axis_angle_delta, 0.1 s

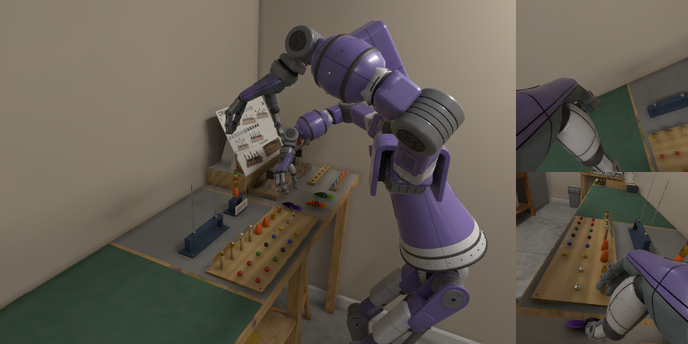R 400 -206 85, -37 21 -91, 49 87 0, 49, tips 15 15 124, 24 79 125, 6 79 125, -10 40 66. L 433 299 463, 0 0 -100, -100 0 0, 96, tips 15 12 123, 21 -106 124, 4 -106 125, -13 -107 122. Base. Camera 249 1140 711, 19 -90 -38, -98 -22 3

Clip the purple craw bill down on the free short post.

right position: 0.1 0.0 -1.1; rotation: 0.06 -0.17 -0.98 0.1; gripper: 3.9; thumb: 0.0 0.6 0.0; index: -0.1 -0.5 0.0; middle: 0.0 -0.5 0.0; ring: 0.0 0.0 -0.1
left position: 0.0 0.0 0.0
base: 0.0 0.0 0.0
